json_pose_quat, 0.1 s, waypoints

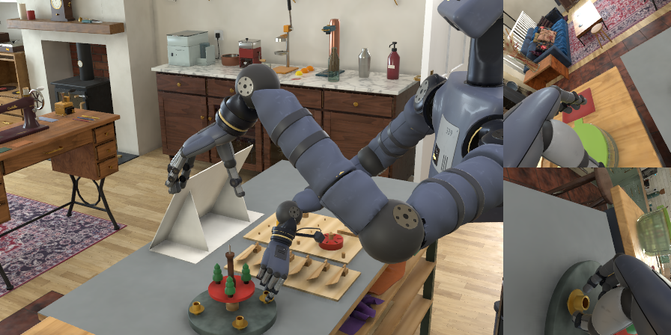R 507 -168 51, 41 1 -91, -4 100 0, 18, tips 15 23 124, 15 67 125, 7 44 65, -10 42 58, -22 41 52. L 610 225 521, 0 0 -100, -94 34 0, 96, tips 15 12 123, 21 -106 124, 4 -106 125, -13 -107 122, -28 -104 102. Base. Camera 511 1235 930, 2 -94 -35, -100 -1 -3
{"right": {"position": [0.507, -0.168, 0.051], "rotation": [0.211, -0.018, 0.977, 0.002], "gripper": 0.018, "thumb": [0.015, 0.023, 0.124], "index": [0.015, 0.067, 0.125], "middle": [0.007, 0.044, 0.065], "ring": [-0.010, 0.042, 0.058], "little": [-0.022, 0.041, 0.052]}, "left": {"position": [0.610, 0.225, 0.521], "rotation": [0.001, 0.573, -0.819, 0.001], "gripper": 0.096, "thumb": [0.015, 0.012, 0.123], "index": [0.021, -0.106, 0.124], "middle": [0.004, -0.106, 0.125], "ring": [-0.013, -0.107, 0.122], "little": [-0.028, -0.104, 0.102]}, "base": [0.000, 0.000, 0.000]}

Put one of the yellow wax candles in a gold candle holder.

{"right": {"position": [0.507, -0.168, 0.050], "gripper": 0.019, "thumb": [0.015, 0.022, 0.124], "index": [0.015, 0.071, 0.125], "middle": [0.007, 0.044, 0.070], "ring": [-0.010, 0.041, 0.063], "little": [-0.022, 0.039, 0.056]}, "base": [0.000, 0.000, 0.001]}
